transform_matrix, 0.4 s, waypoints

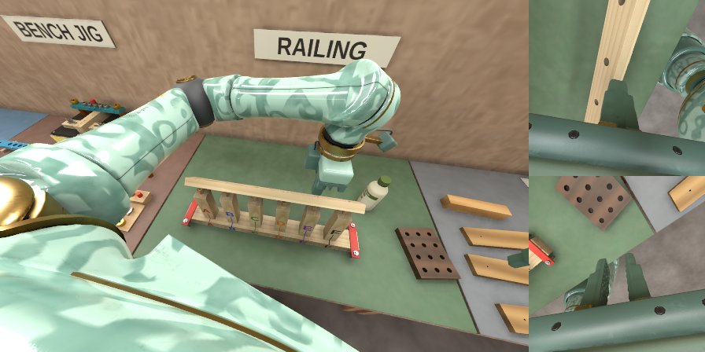R 408 -348 1059, 0 0 -100, -11 -99 0, 21. L 374 39 1082, -2 3 -100, -94 -34 1, 0. Base. Head 28 52. Camera 117 35 1417, 55 29 -78, 47 -88 0
right matrix: 0.994 -0.108 0.000 0.408 -0.108 -0.994 -0.002 -0.348 0.000 0.002 -1.000 1.059; gripper: 0.021
left matrix: 0.339 -0.940 -0.020 0.374 -0.940 -0.340 0.029 0.039 -0.034 0.008 -0.999 1.082; gripper: 0.000
base: 0.000 0.000 0.000
head: 0.488 0.899

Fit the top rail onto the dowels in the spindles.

right matrix: 0.994 -0.108 0.000 0.408 -0.108 -0.994 -0.001 -0.348 0.000 0.001 -1.000 1.059
left matrix: 0.339 -0.941 -0.015 0.388 -0.940 -0.339 0.020 -0.007 -0.024 0.007 -1.000 1.064
